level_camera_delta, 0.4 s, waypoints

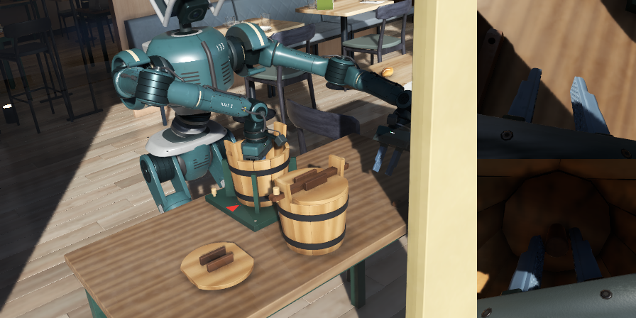R -10 680 1374, 0 100 0, -41 0 -91, 29. L 346 690 1368, -46 80 -38, -64 0 77, 33. Base. Camera 756, -4 41 91, 99 11 0

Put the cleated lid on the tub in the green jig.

R500493500500501499509 B500500500
